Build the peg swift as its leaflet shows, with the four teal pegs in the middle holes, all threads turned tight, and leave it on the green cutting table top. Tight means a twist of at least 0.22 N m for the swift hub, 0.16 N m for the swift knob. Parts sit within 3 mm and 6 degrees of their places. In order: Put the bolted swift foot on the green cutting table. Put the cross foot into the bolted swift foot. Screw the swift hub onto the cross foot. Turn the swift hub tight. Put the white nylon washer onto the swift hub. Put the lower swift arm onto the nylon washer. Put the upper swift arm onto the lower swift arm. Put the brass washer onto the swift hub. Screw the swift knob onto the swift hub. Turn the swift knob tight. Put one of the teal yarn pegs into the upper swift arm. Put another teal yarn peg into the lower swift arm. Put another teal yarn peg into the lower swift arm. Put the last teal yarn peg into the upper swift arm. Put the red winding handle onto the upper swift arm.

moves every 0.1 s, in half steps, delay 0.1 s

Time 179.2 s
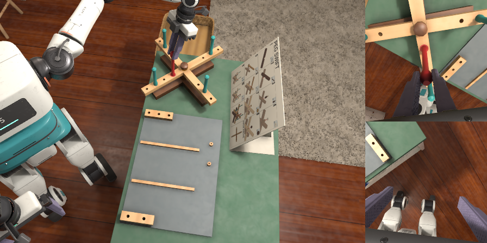C562 R412713277500600500422500437128e340657257 L500737450476595483557500418029e441669467

hold
hold
hold
L500492500
L500476500
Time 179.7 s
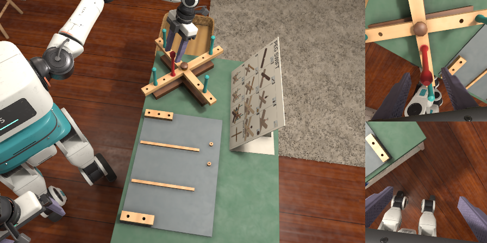C562 R412713277500600500422500437128e340657257 L500737450476596483557500418060e441669467

L493458498
L480446492
L461446484e465458501
L440456474e444452504
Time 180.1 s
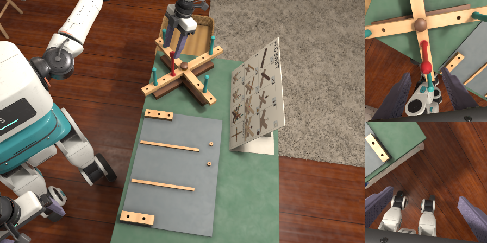C562 R412713277500600500422500437128e340657257 L498728449476596483557500418060e439667468

L430466469e437468509
L428476469
L438482474
L453486480
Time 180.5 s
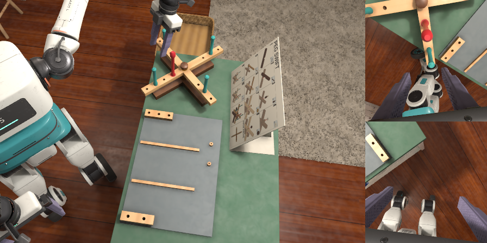C562 R412713277500600500422500437128e340657257 L484721443476596484557500418060e426659469

L472492486e479510507
L490498495
hold
L500500500
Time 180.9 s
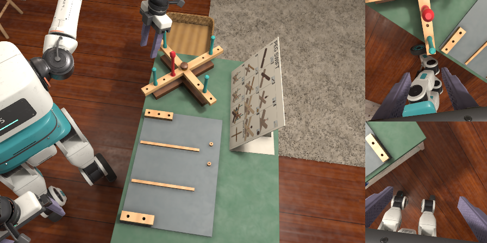C562 R412713277500600500422500437128e340657257 L477719440476596483557500418060e420660470

hold
hold
hold
hold
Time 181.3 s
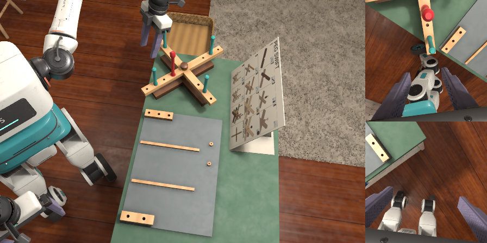C562 R412713277500600500422500437128e340657257 L477718440476596483557500418060e421660470

hold
hold
hold
hold
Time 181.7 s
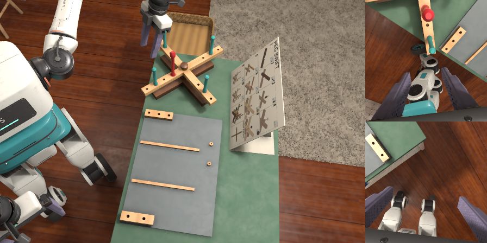C562 R412713277500600500422500437128e340657257 L477719440476595483557500418060e421660470

done
